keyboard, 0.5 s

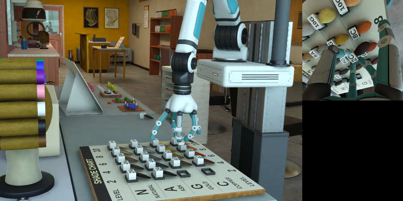R 106 348 1224, -1 100 0, 43 1 -90, 28, tips 0 -21 145, 94 -31 143, 13 18 146, -12 18 145, -89 -29 145. Base. Camera 433, 0 18 98, 100 -2 0

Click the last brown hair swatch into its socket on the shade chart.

> d57 f6 s115 e7 x15
